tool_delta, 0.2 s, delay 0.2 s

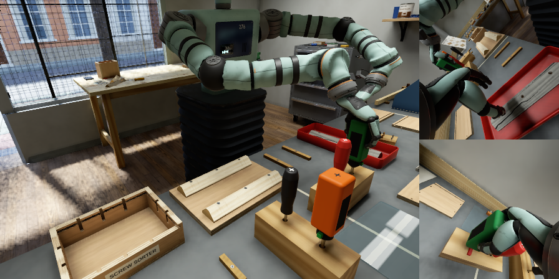R 363 281 555, 11 99 4, 39 0 -92, 38, tips 9 15 104, 17 64 105, 5 67 105. L 499 319 806, 0 100 0, 79 0 61, 55, tips 13 -5 104, 18 -73 105, 3 -73 105. Base. Camera 1251, -2 43 90, 100 5 0

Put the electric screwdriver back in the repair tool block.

R501499494500500500506t500497500i500504500m500504500 L535511463500500479501t500500500i500500500m500500500 B500500500
